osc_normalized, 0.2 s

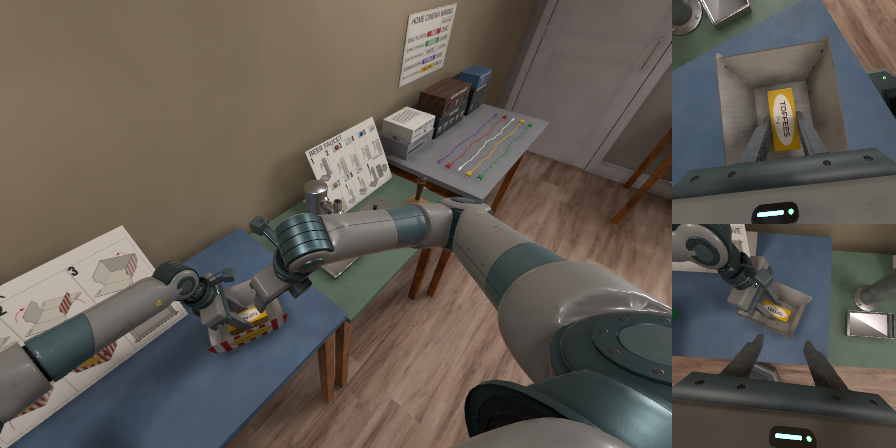R 505 -95 229, 37 16 -92, 28 -96 -5, 75. L 609 -11 29, -1 -37 -93, -100 1 0, 43. Base. Camera 130 -39 786, 64 -34 -69, -47 -88 0

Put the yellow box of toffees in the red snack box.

[0.000, 0.000, 0.000, 0.000, 0.000, 0.000, -0.17, 0.002, 0.001, -0.021, 0.000, 0.000, 0.000, 0.48, 0.000, 0.000, 0.000]
